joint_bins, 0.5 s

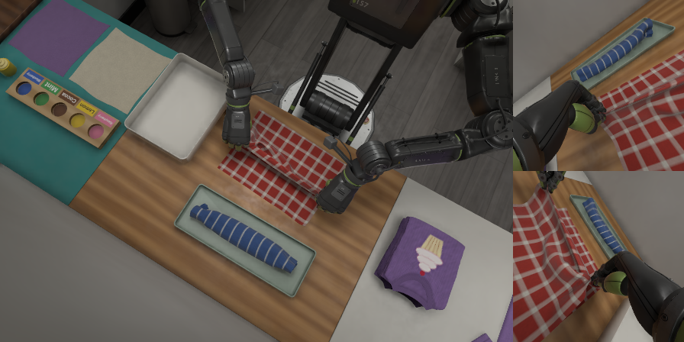R joints 90 44 -102 94 -108 47 -150, 564 -157 891, -3 -1 -100, 88 47 -3, 0, tips 15 52 123, 23 56 127, 4 52 127, -12 47 122, -28 49 110. L joints 78 34 -83 86 59 -62 55, 596 117 890, -9 -14 -99, -99 8 8, 0, tips 15 -37 123, 21 -48 125, 5 -46 125, -12 -47 121, -28 -49 109. Torso joints 393. Base. Camera 875 40 1820, -26 -12 -96, -50 86 3

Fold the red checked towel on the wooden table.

111 108 129 80 152 114 84 0 128 128 128 128 128 128 128 128 128 128 128 128 128 128 128 120 99 129 64 147 139 90 0 128 128 128 128 128 128 128 128 128 128 128 128 128 128 128 128 128 128 128
